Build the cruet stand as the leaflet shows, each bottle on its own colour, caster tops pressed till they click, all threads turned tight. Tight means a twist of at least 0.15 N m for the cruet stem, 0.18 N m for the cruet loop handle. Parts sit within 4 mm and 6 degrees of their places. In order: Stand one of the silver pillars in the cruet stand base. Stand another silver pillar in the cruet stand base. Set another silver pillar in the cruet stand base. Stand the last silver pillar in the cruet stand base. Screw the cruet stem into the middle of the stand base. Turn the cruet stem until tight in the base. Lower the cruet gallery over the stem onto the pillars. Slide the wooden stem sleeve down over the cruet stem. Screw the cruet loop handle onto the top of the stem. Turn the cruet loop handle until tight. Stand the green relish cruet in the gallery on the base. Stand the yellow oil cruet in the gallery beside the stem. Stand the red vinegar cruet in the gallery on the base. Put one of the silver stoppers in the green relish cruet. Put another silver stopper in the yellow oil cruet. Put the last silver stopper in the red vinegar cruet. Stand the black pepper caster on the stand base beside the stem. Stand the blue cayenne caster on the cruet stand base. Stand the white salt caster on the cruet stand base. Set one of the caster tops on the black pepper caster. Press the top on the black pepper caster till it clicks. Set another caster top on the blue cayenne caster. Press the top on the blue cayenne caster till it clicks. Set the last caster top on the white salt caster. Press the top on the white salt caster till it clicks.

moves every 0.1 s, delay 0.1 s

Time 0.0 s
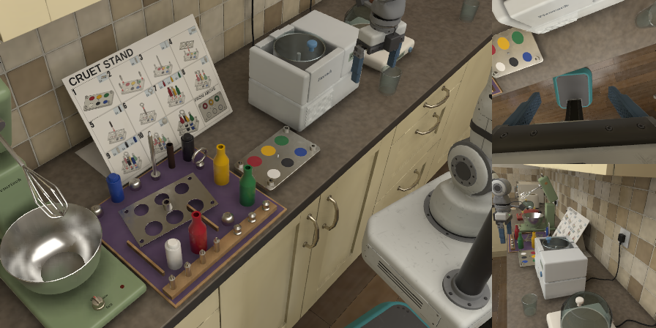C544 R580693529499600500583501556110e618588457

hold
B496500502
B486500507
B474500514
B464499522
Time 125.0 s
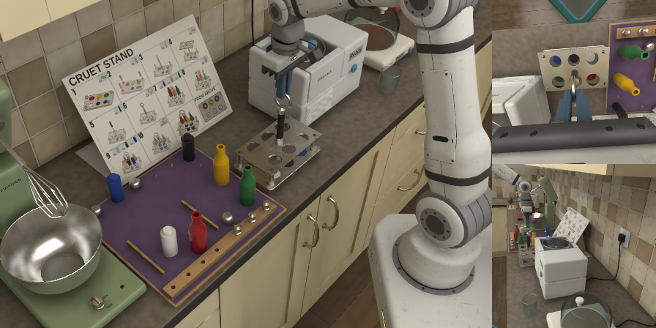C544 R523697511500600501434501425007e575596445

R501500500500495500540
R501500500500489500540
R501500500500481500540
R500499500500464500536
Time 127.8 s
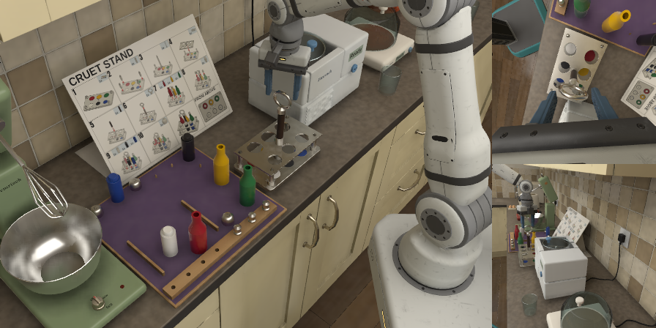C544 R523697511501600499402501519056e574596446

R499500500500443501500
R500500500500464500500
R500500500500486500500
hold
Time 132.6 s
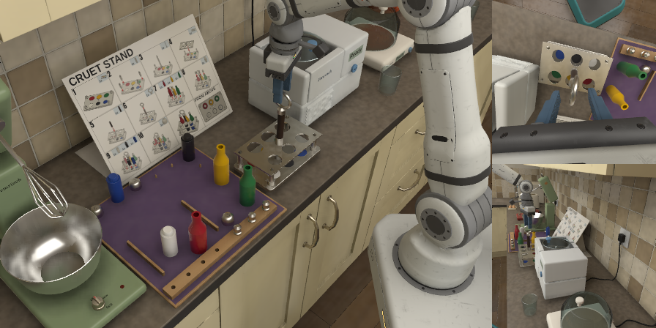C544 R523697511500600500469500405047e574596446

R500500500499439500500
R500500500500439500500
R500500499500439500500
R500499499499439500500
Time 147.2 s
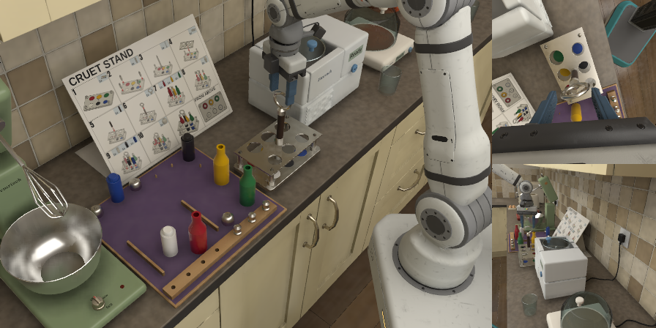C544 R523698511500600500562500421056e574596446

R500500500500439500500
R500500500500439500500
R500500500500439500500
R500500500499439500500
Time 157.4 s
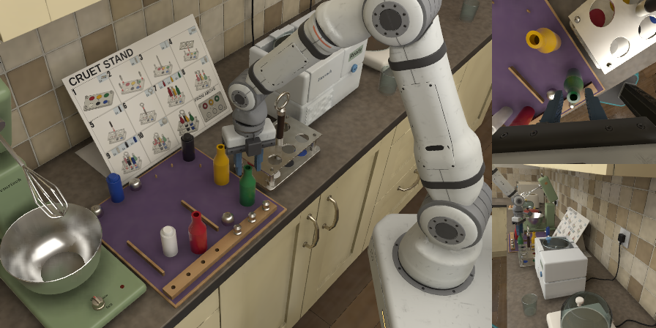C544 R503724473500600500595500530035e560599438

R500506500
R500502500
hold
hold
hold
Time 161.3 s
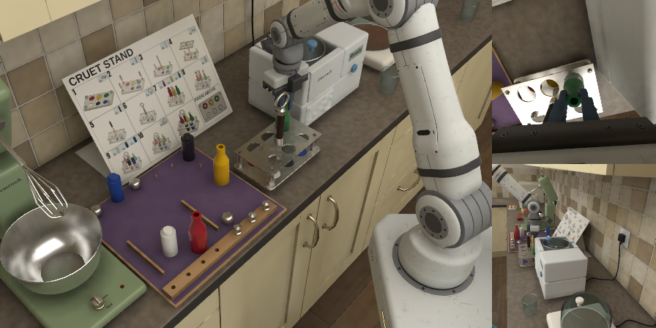C544 R526722527500600500579500561020e567607464

R501504500
hold
R500500500
hold
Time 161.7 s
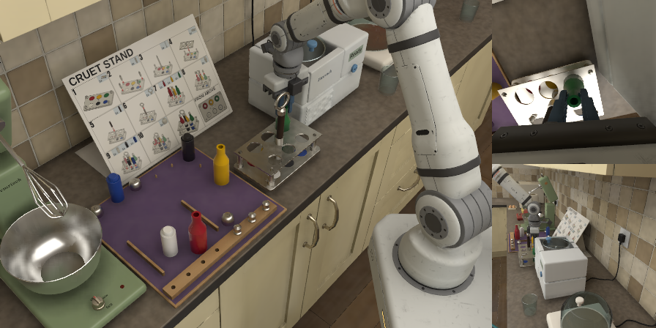C544 R526724528500600500579500561020e566608465

R500500500500500500515
hold
hold
hold
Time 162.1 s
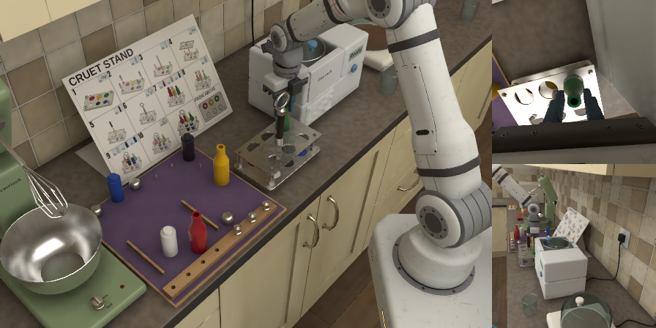C544 R526724528500600500579500561034e566608465

R500498500
R500488500
R498478497
R486476486499499499500
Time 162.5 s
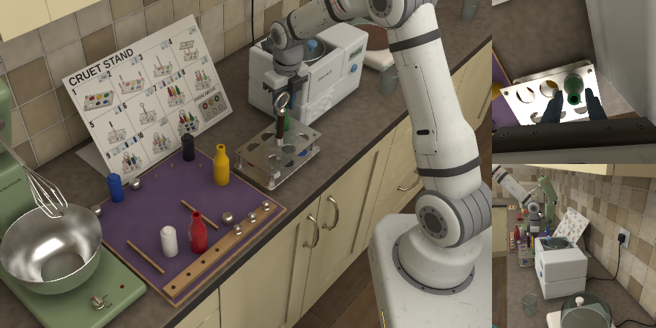C544 R526721528500600500579500561035e567607465

R472481473497497497500
R459490463495495496500
R454496459494494496500
R453499457494493495500
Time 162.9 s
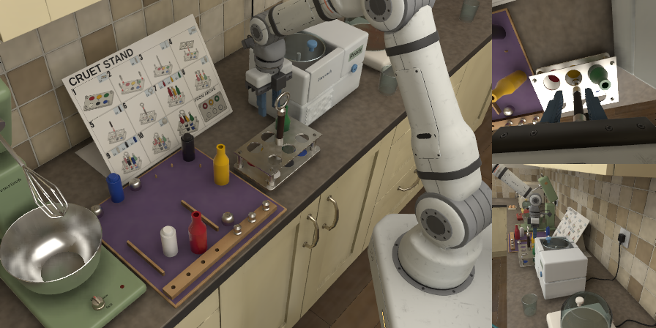C544 R514714515504600496576499565035e563605459

R453500456493493494500
R454500457494494495500
R458501461495495496500
R469505470496496498500
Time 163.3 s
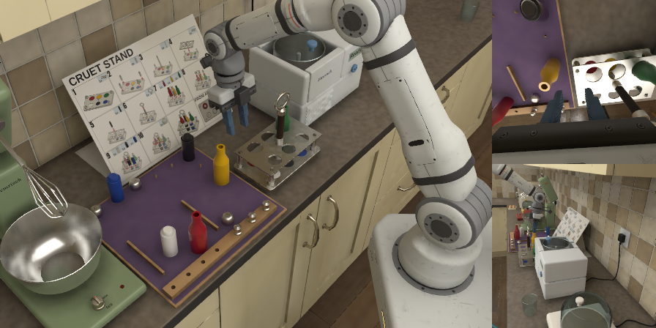C544 R494714497513598488569499572035e551609454

R479508480
R490506491499499500500
hold
hold
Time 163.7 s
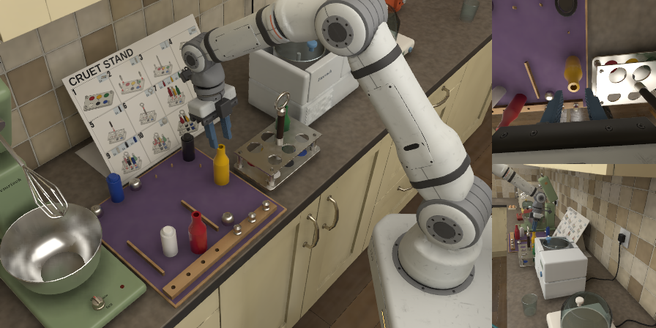C544 R487717490515598486567500574035e544613452

hold
hold
R500506500
R500512500500501500500
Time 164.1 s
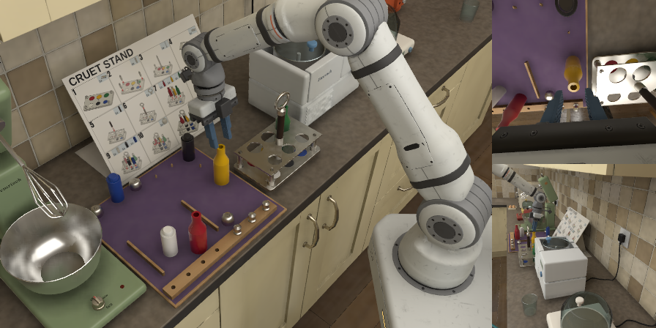C544 R487717490515598486567500574035e544613452

R500517500
R500517500
R501514500
R500510500
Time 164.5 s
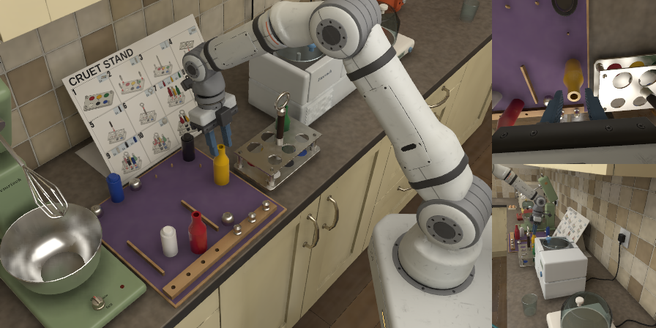C544 R487724490515598486568500574035e542615453

R500505500
R500502500
hold
hold
R500500500500500500479
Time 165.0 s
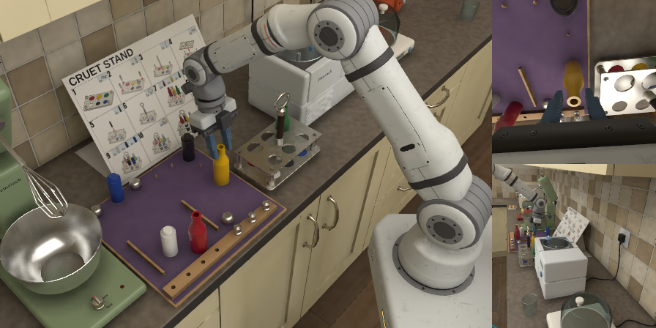C544 R487726490515598486568500574035e542616454

hold
hold
hold
hold
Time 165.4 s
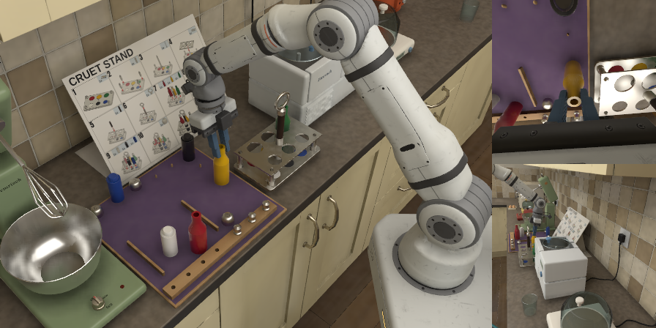C544 R487726490515598486568500574020e542616454

hold
R500494500500500500493
R500484500500500500504
R503470503
R508458507
R516456513
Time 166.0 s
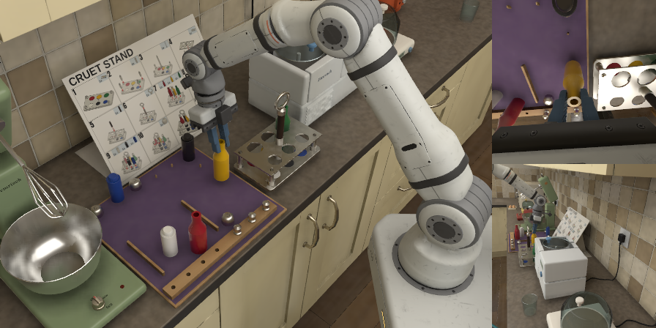C544 R487720490515598486568500574020e544614453

R525462521
R533475529
R539489534
R542499536
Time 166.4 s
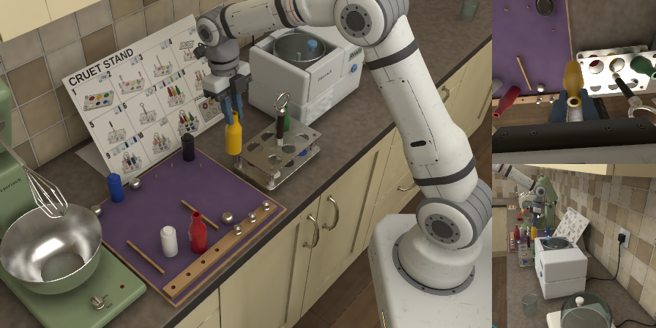C544 R496704499515598486568500574020e553608453

R543505536
R537508531
R527510522
R515509512
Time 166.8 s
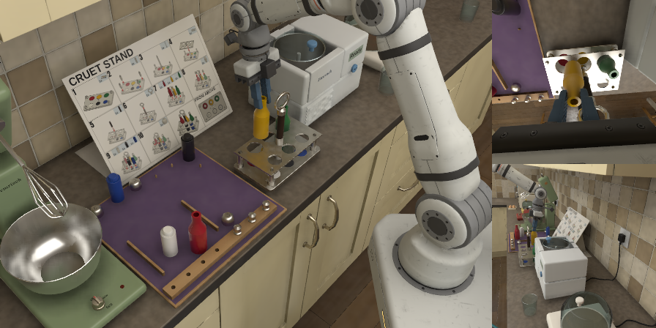C544 R513706513515598486568501574020e560607459

hold
R501501501
hold
hold
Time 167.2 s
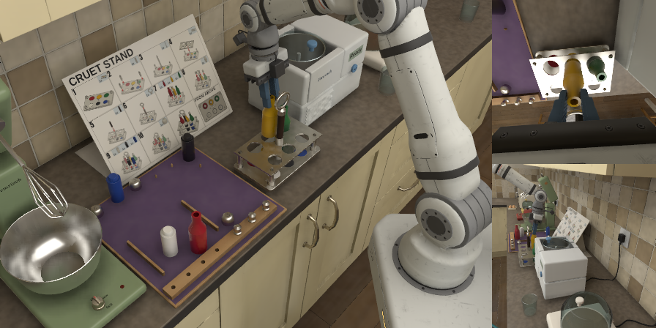C544 R517708517515598486568500574020e561608461

R500508499
R501516499
R501522499
R500522500
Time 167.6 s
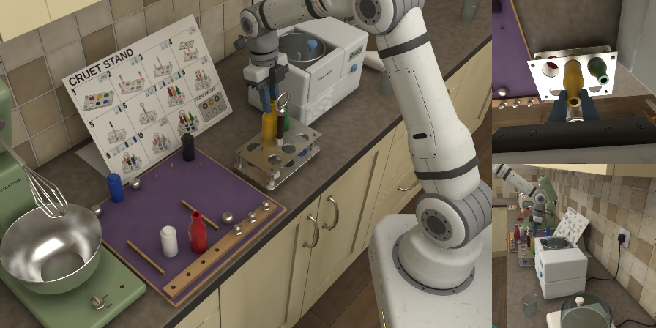C544 R517713516515598486568500574020e560608462

R500522500
R500520500
R500515500
R501510500
